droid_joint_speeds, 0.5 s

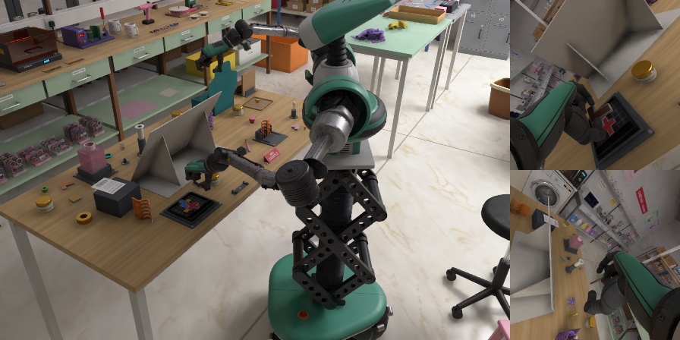R joints 100 85 -81 121 79 -52 11, 497 -283 340, 33 -4 -94, 84 47 27, 24, tips 16 20 106, 17 74 108, 6 43 74, -10 40 66, -22 39 60. L joints 55 66 -75 119 40 -36 28, 478 153 93, 23 -4 -97, -76 62 -21, 17, tips 18 -24 107, 17 -68 108, 6 -45 63, -10 -42 56, -22 -42 51. Torso joints 312. Base. Camera 186 1487 1004, 6 -84 -53, -100 -7 0

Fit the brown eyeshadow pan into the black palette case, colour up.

[0.00, 0.01, 0.00, 0.01, 0.00, 0.01, 0.00, 0.75, 0.000, 0.000, 0.000, 0.000, 0.000, 0.000, 0.000, 0.000, 0.000, 0.000, 0.000, 0.000, 0.000, 0.000, 0.000, 0.15, -0.14, -0.14, -0.58, 0.69, -0.10, -0.41, 0.98, 0.000, 0.000, 0.000, 0.000, 0.000, 0.000, 0.000, 0.000, 0.000, 0.000, 0.000, 0.000, 0.000, 0.000, 0.000, 0.002, 0.000, 0.000, 0.000]
